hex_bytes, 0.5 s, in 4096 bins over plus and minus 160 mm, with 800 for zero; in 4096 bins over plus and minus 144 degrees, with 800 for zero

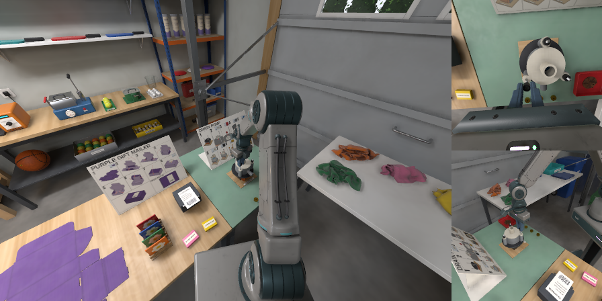R 87 642 586, 0 100 0, 78 0 63, 15. Base. Camera 822, 0 68 73, 100 0 0

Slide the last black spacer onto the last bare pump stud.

7E880089C800800800FFF800800800
